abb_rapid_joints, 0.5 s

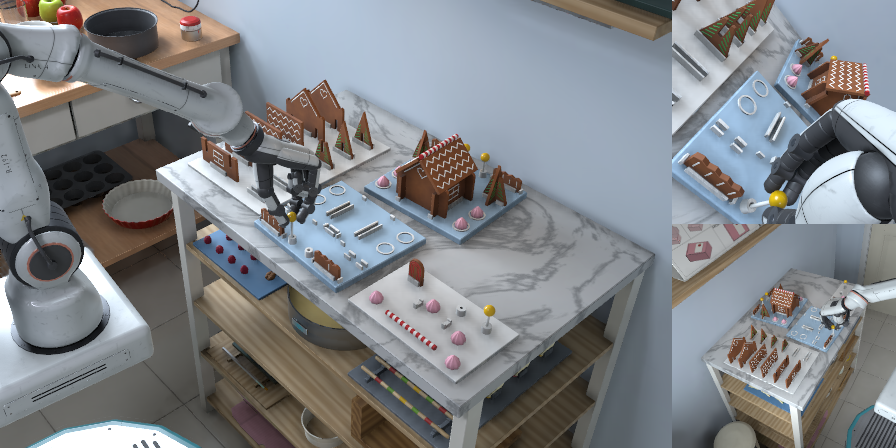R joints 4 -10 135 -26 22 -1, 521 -55 85, -2 -24 -97, 100 6 -3, 11, tips 21 48 176, 34 80 178, 9 80 179, -15 61 79, -31 59 72. Torso joints 466. Base. Camera -168 -1126 1031, 48 64 -61, 81 -59 1
MoveAbsJ [3.9,-10.3,135.3,-26.0,22.2,-0.9], vmax, fine, tool0;
g_MoveTo 11.1;
Set_thumb [21.0,47.8,176.1];
Set_index [33.8,80.3,177.9];
Set_middle [8.7,80.0,178.8];
Set_ring [-14.7,60.9,79.4];
Set_little [-31.2,59.2,72.1];
Set_torso [466.4];
Set_base [0.0,0.0,0.0];

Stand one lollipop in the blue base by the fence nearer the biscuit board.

MoveAbsJ [3.9,-9.2,136.2,-27.6,20.0,2.0], vmax, fine, tool0;
g_MoveTo 0.0;
Set_thumb [21.0,53.8,175.1];
Set_index [33.6,78.1,177.8];
Set_middle [8.5,75.3,176.9];
Set_ring [-14.7,60.9,80.4];
Set_little [-30.2,59.2,73.1];
